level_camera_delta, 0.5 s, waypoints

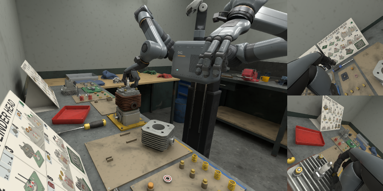R -60 203 806, -1 100 1, -77 -1 63, 0, tips 17 34 107, 25 56 109, 6 44 69, -13 40 60. L 200 53 442, 0 100 0, 77 0 64, 96, tips 17 13 122, 29 -106 123, 6 -107 125, -18 -107 121. Base. Camera 379, 1 29 96, 100 -4 0

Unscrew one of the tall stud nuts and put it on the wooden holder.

R495501500500365499500t502509497i500492496m500501495r500502497 L500500501500500500500t500500500i500500500m500500500r500500500 B500500500
